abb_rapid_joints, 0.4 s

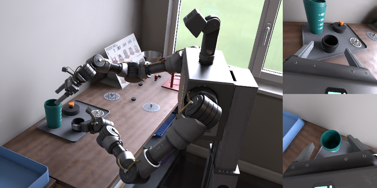R joints 57 23 -38 78 -56 -48 -102, 759 -188 184, 71 21 -67, 28 -96 0, 110. L joints 34 5 -55 86 -13 -36 -144, 604 -119 80, 63 -65 -43, -72 -69 0, 102. Torso joints 819. Base. Camera 251 1254 1034, 4 -88 -48, -99 -8 7
T_ROB_R: MoveAbsJ [57.1,23.2,-37.7,77.9,-56.2,-47.6,-102.1], vmax, fine, tool0;
T_ROB_R: g_MoveTo 110.0;
T_ROB_L: MoveAbsJ [34.0,5.3,-54.6,86.3,-13.2,-36.1,-143.9], vmax, fine, tool0;
T_ROB_L: g_MoveTo 102.0;
Set_torso [818.9];
Set_base [0.0,0.0,0.0];

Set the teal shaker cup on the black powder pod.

T_ROB_R: MoveAbsJ [56.9,23.1,-38.2,77.1,-54.8,-47.1,-103.2], vmax, fine, tool0;
T_ROB_L: MoveAbsJ [34.3,4.8,-54.8,84.9,-12.8,-35.4,-144.2], vmax, fine, tool0;
